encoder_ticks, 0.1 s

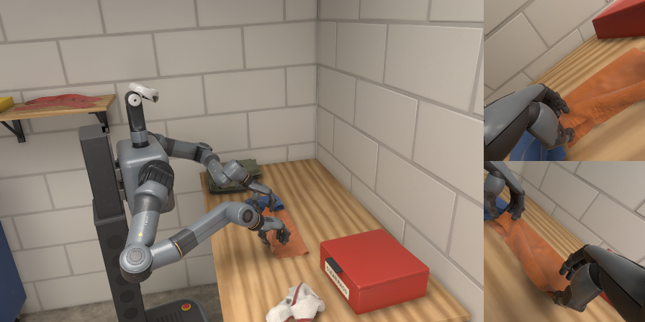R joints -38 53 23 142 51 -53 19, 420 -376 63, 17 10 -98, 98 8 18, 31, tips 17 23 124, 26 70 124, 6 71 124, -15 70 121. L joints 64 25 -76 111 27 -82 85, 497 -137 55, 4 -7 -100, -97 25 -6, 28, tips 17 -27 123, 26 -72 125, 6 -70 125, -15 -69 121. Torso joints 566. Base. Camera -79 -1425 844, 33 87 -37, 92 -38 -6
1617,2656,2309,3659,2633,1446,2263,31,17,23,124,26,70,124,6,71,124,-15,70,121,2780,2334,1186,3308,2361,1113,3015,28,17,-27,123,26,-72,125,6,-70,125,-15,-69,121,566,0,0,2048

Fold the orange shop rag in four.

1669,2725,2349,3619,2748,1420,2216,31,17,23,123,26,70,124,6,70,124,-15,70,121,2806,2325,1205,3309,2387,1128,2967,30,17,-23,123,26,-70,124,6,-70,125,-15,-71,121,566,0,0,2048
